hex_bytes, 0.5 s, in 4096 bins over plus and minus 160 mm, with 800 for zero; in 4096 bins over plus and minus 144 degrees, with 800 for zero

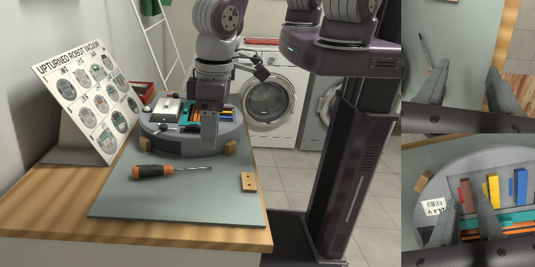R 85 316 871, 0 100 0, -5 0 -100, 27. L 26 265 505, -1 100 0, -14 0 -99, 52. Base. Camera 436, 1 46 89, 100 -3 0

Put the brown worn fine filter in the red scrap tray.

7F5801970800800800B6D800800800800800800730800800800
